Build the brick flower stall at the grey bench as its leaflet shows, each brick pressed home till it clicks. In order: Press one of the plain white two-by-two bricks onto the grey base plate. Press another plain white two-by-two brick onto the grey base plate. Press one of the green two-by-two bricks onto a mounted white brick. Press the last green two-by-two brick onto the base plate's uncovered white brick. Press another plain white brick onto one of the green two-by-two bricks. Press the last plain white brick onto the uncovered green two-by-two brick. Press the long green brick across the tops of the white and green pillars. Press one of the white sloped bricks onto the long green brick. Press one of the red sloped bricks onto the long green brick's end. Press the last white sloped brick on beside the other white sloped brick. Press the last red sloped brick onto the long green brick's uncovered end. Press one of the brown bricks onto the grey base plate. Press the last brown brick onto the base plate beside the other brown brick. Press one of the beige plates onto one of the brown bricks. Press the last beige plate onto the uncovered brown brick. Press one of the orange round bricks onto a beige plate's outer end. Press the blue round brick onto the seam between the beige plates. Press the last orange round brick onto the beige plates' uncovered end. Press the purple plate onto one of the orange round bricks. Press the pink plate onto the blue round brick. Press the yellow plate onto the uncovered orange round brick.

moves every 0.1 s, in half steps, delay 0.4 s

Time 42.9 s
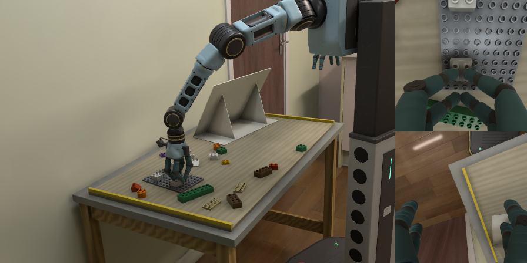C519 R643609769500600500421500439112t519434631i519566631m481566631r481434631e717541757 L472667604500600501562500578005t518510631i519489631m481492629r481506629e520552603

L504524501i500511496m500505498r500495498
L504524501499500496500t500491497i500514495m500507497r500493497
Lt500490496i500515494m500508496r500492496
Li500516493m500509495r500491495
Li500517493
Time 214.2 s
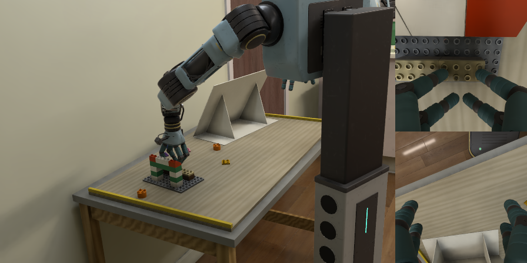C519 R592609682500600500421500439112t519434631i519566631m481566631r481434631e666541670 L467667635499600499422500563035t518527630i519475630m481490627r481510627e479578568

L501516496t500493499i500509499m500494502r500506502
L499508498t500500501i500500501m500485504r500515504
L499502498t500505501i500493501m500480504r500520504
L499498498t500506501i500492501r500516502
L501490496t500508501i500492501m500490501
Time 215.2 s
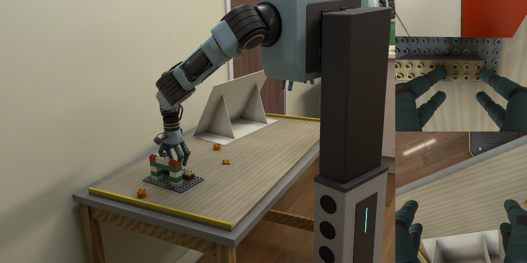C519 R592609683500600500421500439112t519434631i519566631m481566631r481434631e666541670 L466666635500600499422501563047t518532631i519469631m481469631r481531631e478578567

L475404460500486500500t500488500i500512500m500511500r500489500
L460420438500486500500t500495500i500505500m500505500r500495500
L446444415499486498500t500496500i500505500m500504500r500496500
L435464398499486498500t500497499i500504499m500504499r500496499
L430480389499486498500t500494498i500509497m500509497r500491497
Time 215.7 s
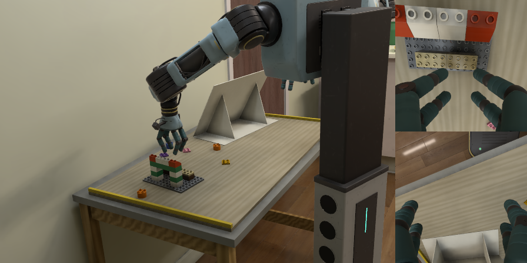C519 R592609683500600500421500439112t519434631i519566631m481566631r481434631e666541670 L466649633500600501419500558029t518522631i519476631m481479631r481521631e472573560

L430492387498486501500t500498499i500503499m500503499r500498499
L432508393498486501500t500501501i500500501m500498501r500502501
L439528403498486501500
L451558424500486500500
L466580446500486500500e506512494
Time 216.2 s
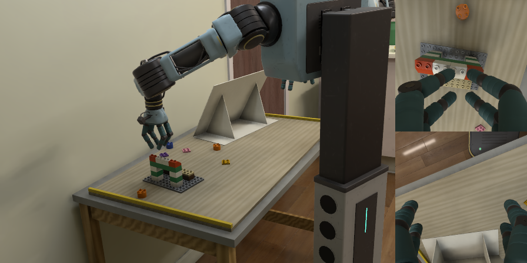C519 R592609682500600500421500439112t519434631i519566631m481566631r481434631e666541670 L453639614500600501413500549012t518514630i519486630m481487630r481512630e466565543

L482590468500486500500
L492588484500486500500
L500570494501488502500
L501550497501490502500
L503526497
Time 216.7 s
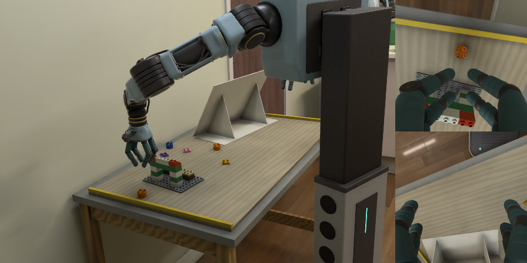C519 R592609682500600500421500439112t519434631i519566631m481566631r481434631e666541670 L442650597500600500408500540016t518516631i519484631m481484631r481515631e466562532

hold
L502502499
hold
hold
L502498499500498500500
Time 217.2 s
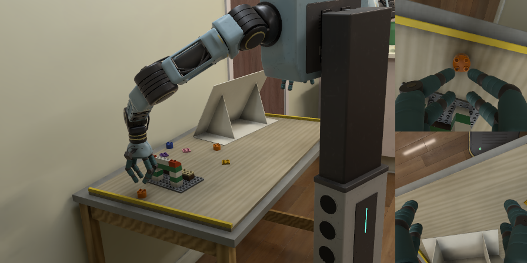C519 R592609682500600500421500439112t519434631i519566631m481566631r481434631e666541670 L441662596500600500406500533016t518516631i519484631m481484631r481516631e468568535

hold
hold
hold
L499508498
L499518498
L499526498498498501500
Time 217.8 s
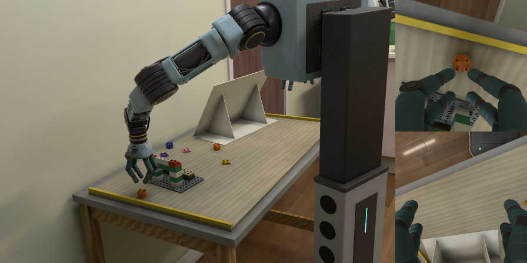C519 R592609682500600500421500439112t519434631i519566631m481566631r481434631e666541670 L441662596500600500405500532016t518516631i519484631m481484631r481516631e468568536

L499528498
L499526498
L501522497t500494500i500506500m500505500r500495500
L501516497
L501512497t500494500i500506500m500505500r500495500
Lt500494500i500506500m500506500r500495500
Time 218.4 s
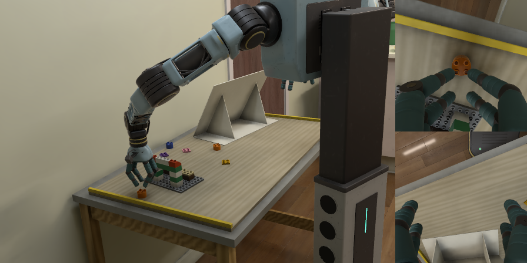C519 R592609682500600500421500439112t519434631i519566631m481566631r481434631e666541670 L441666596500600500405500531016t518516631i519484631m481484631r481516631e469570538

Lt500499500i500501500m500505500r500495500
Lm500506500r500495500
L501500497t500497499i500504499m500501500r500499500
L501490497t500491497i500511495m500508496r500493496
L501476497t500486494i500519491m500515491r500485492
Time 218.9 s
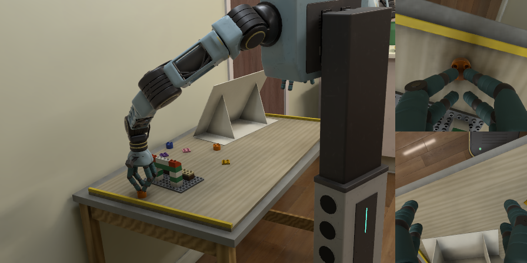C519 R592609682500600500421500439112t519434631i519566631m481566631r481434631e666541670 L441669596500600500405500531005t518510632i519489632m481490631r481510631e470572539

L504452501500504500500t500483492i500524488m500520489r500481489
L510428503500508500500t500488494i500518491m500512493r500488493
L519404510500510500500t500489495i500516493m500510495r500490495
L528388518500512500500t500488494i500519491m500512493r500488494
L539378524500514500500t500487494i500521490m500514492r500486493
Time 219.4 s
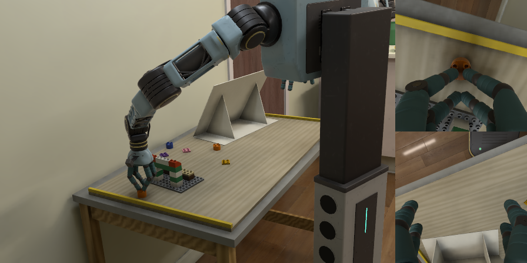C519 R591609682500600500421500439112t519434631i519566631m481566631r481434631e666541670 L441668596500600500405500531004t518509632i519489632m481495630r481506630e469571539

L549378529500514500500t500486493i500523489m500516491r500484492
L565390538499514498500t500484492i500525487m500518490r500482490
L582408549499514498500
L596442561499516498500
L607476568499516498500
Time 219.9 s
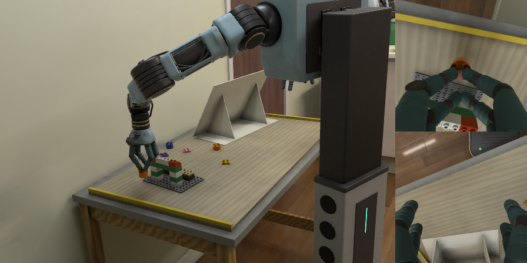C519 R592609682500600500421500439112t519434631i519566631m481566631r481434631e666541670 L445648599499600500408499538004t518509632i519488632m481495630r481506630e466562532

L605516566499514498500
L599550562499514498500t500488495i500519491m500512494r500488494
L585580552502514499500t500492497i500514494m500507497r500493497e519550565
L570600541502516499500t500491496m500508496
L551600528502516499500t500490495i500517492m500510495r500490495
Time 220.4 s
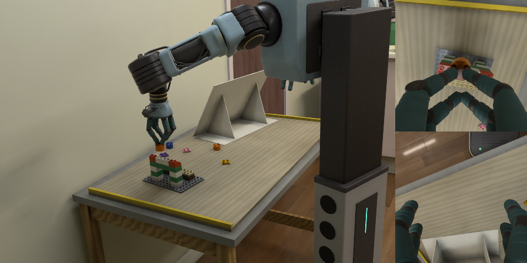C519 R592609682500600500421500439112t519434631i519566631m481566631r481434631e666541670 L462631610499600500412499548004t518509631i519488632m481495630r481506630e465560535

L537592519502514499500t500488495i500519491m500513494r500488494
L522572509503512501500t500487494i500521490m500514493r500486493
L512550504503510501500t500486493i500523488m500516491r500484491
L504528501501508502500t500484492i500525487m500518490r500482490
Lt500486494i500522489m500515492r500485492
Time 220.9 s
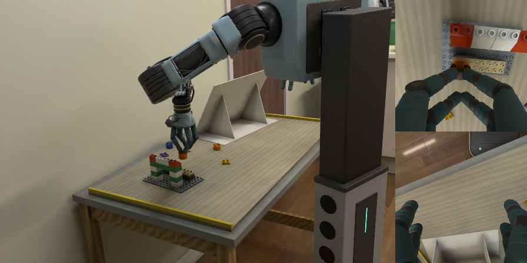C519 R592609683500600500421500439112t519434631i519566631m481566631r481434631e666541670 L479647621500600499418500557004t518509631i519488632m481495630r481506630e469571548

Lt500491496i500516493m500509496r500491496
Lt500492497i500514494m500507497r500493497
hold
hold
L501510497
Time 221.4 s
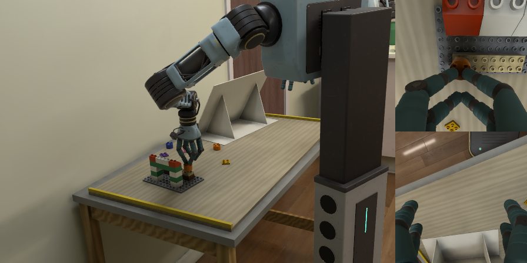C519 R592609682500600500421500439112t519434631i519566631m481566631r481434631e666541670 L482658623499600500422500563004t518509631i519488632m481495630r481506630e472575552

L503518497500498500500
L500516500
L496508501
L496504499t500491496i500515494m500509496r500492496
L495502498t500490496i500517493m500511495r500490495
L499500496502500499500t500488495i500519492m500513494r500488494
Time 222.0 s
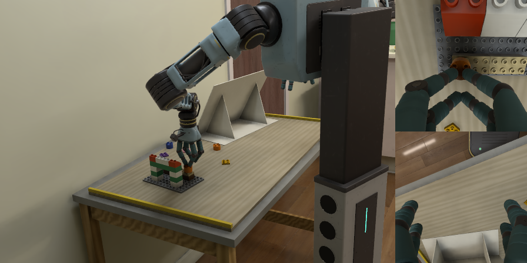C519 R592609682500600500421500439112t519434631i519566631m481566631r481434631e666541670 L482660622499600500422500563005t518509632i519488632m481494630r481506630e473576552

L502500495t500487494i500521490m500514492r500486493
L503506497t500486493i500523488m500516491r500484491
L501514497t500484492i500525487m500518490r500482490
L501520496
L501524496
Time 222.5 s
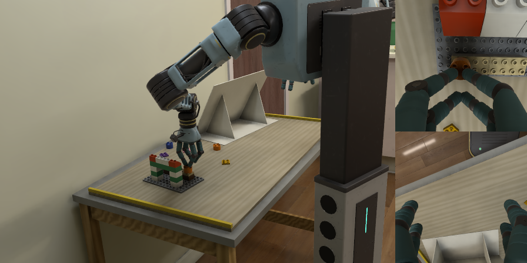C519 R592609683500600500421500439112t519434631i519566631m481566631r481434631e666541670 L482660623499600499422500562004t518509632i519488632m481495630r481506630e473576553

L502524495
L502524495
hold
hold
L501524496
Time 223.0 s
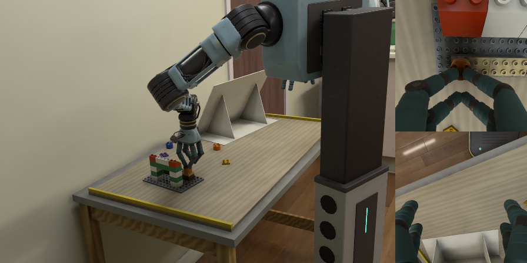C519 R592609682500600500421500439112t519434631i519566631m481566631r481434631e666541670 L482661623499600500422499562004t518510632i519489632m481495630r481506630e473577553

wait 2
L501516496t500483492i500523488m500517490
L499508498t500489495i500517492m500511494r500489494
L499504498t500498498i500505497m500499499r500501499
L499498498t500505500i500496500m500490501r500509501
L499488498t500506500i500495500m500490501r500509501
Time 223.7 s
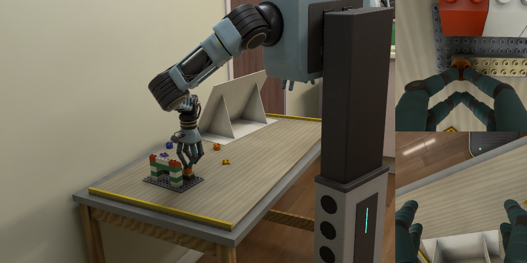C519 R592609682500600500421500439112t519434631i519566631m481566631r481434631e666541670 L482661622498600499422499563005t518510632i519489631m481495630r481506630e473577553

L499476498t500507500i500494500
L499470498502510499500t500504500
L498470501500522500500t500501500i500499500m500498500
L492470503500534500500r500501500
L488470507500542500500t500499500
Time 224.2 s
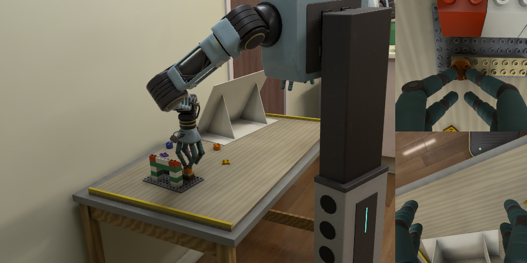C519 R592609683500600500421500439112t519434631i519566631m481566631r481434631e666541670 L482661623499600499422500563012t518515631i519486631m481487631r481513631e473577553

L484468510500546500500
L483468512500548500500
L479464514500548500500
L478462514500548500500
L476462515500548500500
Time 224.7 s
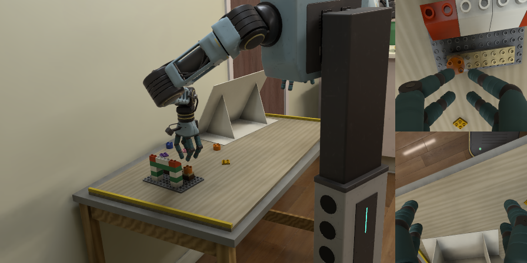C519 R592609682500600500421500439112t519434631i519566631m481566631r481434631e666541670 L480654624499600500436499577016t518516631i519484631m481484631r481516631e471574552

L474462516500546500500
L472462517500546500500
L473462518500546500500
L473462518500548500500
L473462518500548500500
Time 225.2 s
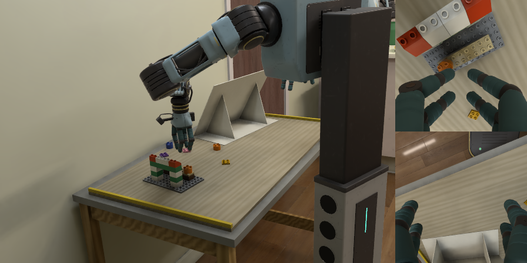C519 R592609682500600500421500439112t519434631i519566631m481566631r481434631e666541670 L476646627499600500467500595016t518516631i519484631m481484631r481516631e469570554

L473462518500548500500
L475464518500548500500
L476466517500546500500
L479470514500546500500
L481474511500546500500
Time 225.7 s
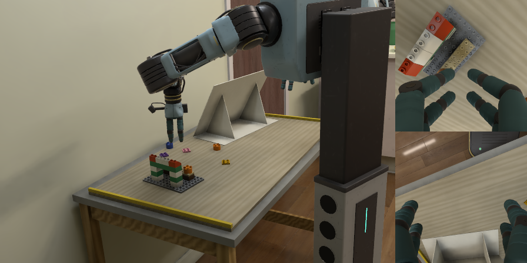C519 R592609683500600500421500439112t519434631i519566631m481566631r481434631e666541670 L470638631500600500502500600016t518516631i519484631m481484631r481516631e467565556

L483476511500548500500
L484478508500548500500
L486482507500548500500
L489484506500548500500
L491486505500546500500
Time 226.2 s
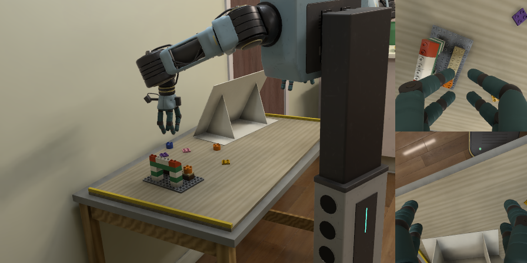C519 R592609683500600500421500439112t519434631i519566631m481566631r481434631e666541670 L465632635500600500536500593016t518516631i519484631m481484631r481516631e466562559

L494490502500542500500
L496492501502536499500
L498494501502524499500
hold
hold
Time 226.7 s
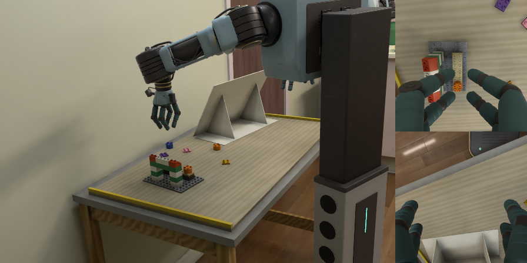C519 R592609683500600500421500439112t519434631i519566631m481566631r481434631e666541670 L462628637500600500566500575016t518516631i519484631m481484631r481516631e466560561

hold
hold
B502498500
B509491500
B519482500
B529474500
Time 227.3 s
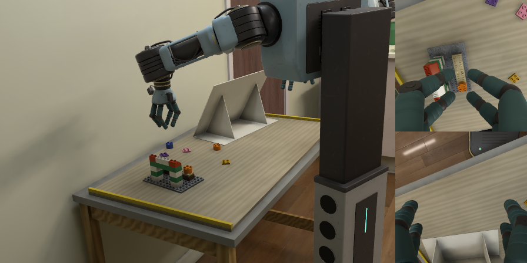C519 R592609682500600500421500439112t519434631i519566631m481566631r481434631e666541670 L461628637501600500576499565016t518516631i519484631m481484631r481516631e466559562

B537467500
B542461500
B544459500
B544459500
L502498493501500502500 B542461500
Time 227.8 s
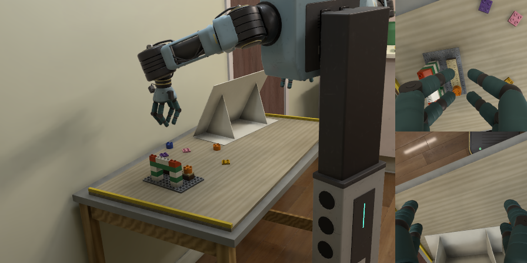C519 R592608691500600501421501439112t519434631i519566631m481566631r481434631e667541680 L462627646501600501576499565016t518516631i519484631m481484631r481516631e467559572

L501498491 B538465500
B531472500
B522480500
B512489500
hold
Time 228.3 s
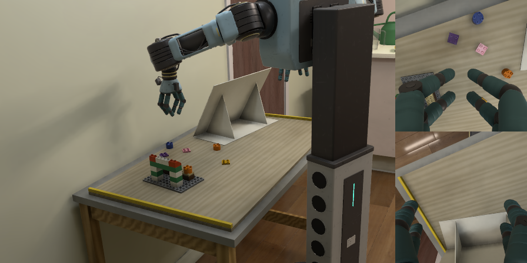C519 R596609725500600500421500439112t519434631i519566631m481566631r481434631e670541712 L465628680500600500576500565016t518516631i519484631m481484631r481516631e469559604

hold
L500498494
hold
hold
hold
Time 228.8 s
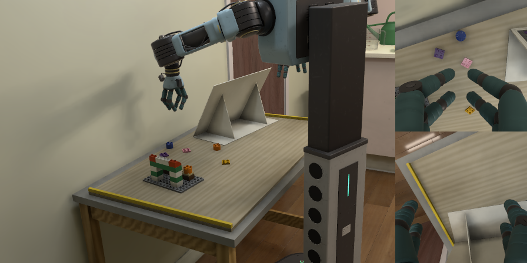C519 R597609740500600500421500439112t519434631i519566631m481566631r481434631e671541726 L467628694500600500576500565016t518516631i519484631m481484631r481516631e470559617

hold
hold
hold
hold
hold
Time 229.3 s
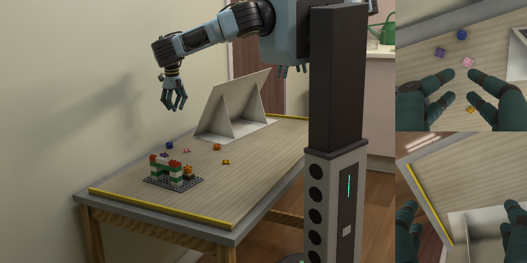C519 R597609739500600500421500439112t519434631i519566631m481566631r481434631e671541726 L467628694500600500576500565016t518516631i519484631m481484631r481516631e471559618

hold
R501502497 L501502497
R501510497e498514501 L501510497e501512502
R501526497e498528501 L501526496e501528502
R501542497e497544503 L501542497e501544504
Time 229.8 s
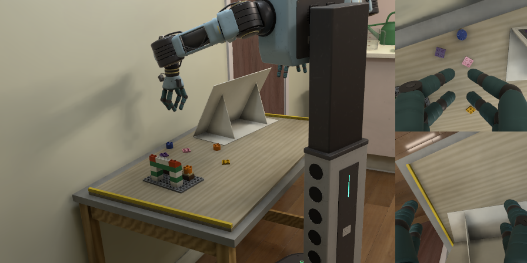C519 R597609739500600500421500439112t519434631i519566631m481566631r481434631e671541726 L467628693500600500576500565016t518516631i519484631m481484631r481516631e471559618

R499558498e497552503 L499558498e501554504
R499562498e497558503 L500564500e501558504
R501562497e498560501 L501562497e501560504
R501558497e498558501 L501558497e501558504
R501554497e498556501 L501552497e501556502
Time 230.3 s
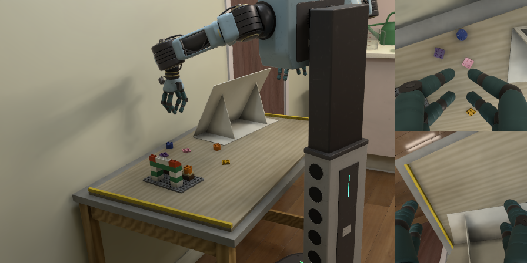C519 R597613739500600500421500439112t519434631i519566631m481566631r481434631e671545726 L467632693500600500576500565016t518516631i519484631m481484631r481516631e471563618

R501552497e498556501 L501552497e501556502
R501552497e498556501 L501552497e501556504
R501550497e498552501 L499550498e501552502
R499548498e498552501 L499548498e501550502
R499542498e498548501 L499542498e499548503
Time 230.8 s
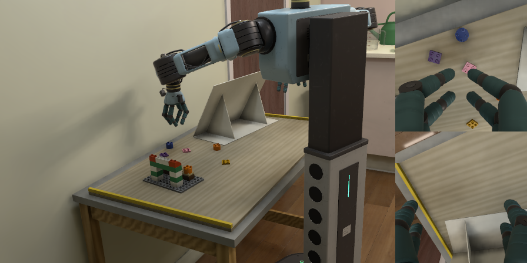C519 R597626739500600500421500439112t519434631i519566631m481566631r481434631e671557726 L467645693500600500576500565016t518516631i519484631m481484631r481516631e471575618

R501530497e500542500 L501530497e498540501
hold
hold
hold
hold
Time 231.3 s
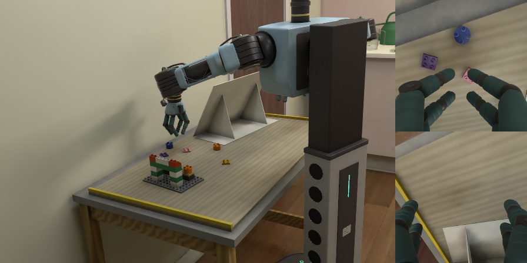C519 R597637739500600500421500439112t519434631i519566631m481566631r481434631e671568726 L466656693500600500576500565016t518516631i519484631m481484631r481516631e471586618

L501494497500510500500
L500484500500520500500
L499468498500532500500
L499456498500538500500
L496446501500542500500
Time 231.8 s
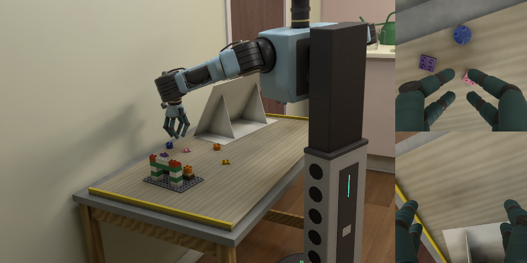C519 R597639738500600500421500439112t519434631i519566631m481566631r481434631e671571726 L467658693500600500576500565016t518516631i519484631m481484631r481516631e471589617

L493444505500542500500
L486456509500542500500
R500500500 L479476514500542500500
L471504519500544500500
L468528522500544500500
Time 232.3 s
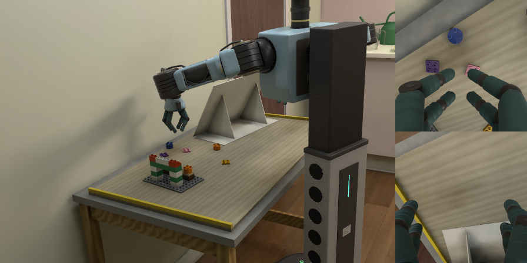C519 R597639738500600500421500439112t519434631i519566631m481566631r481434631e671571726 L466650694500600500590500544016t518516631i519484631m481484631r481516631e470586617

L466548525500544500500
L466560525500542500500
L471564519501542502500
L477558513501542502500
L486546507501538502500
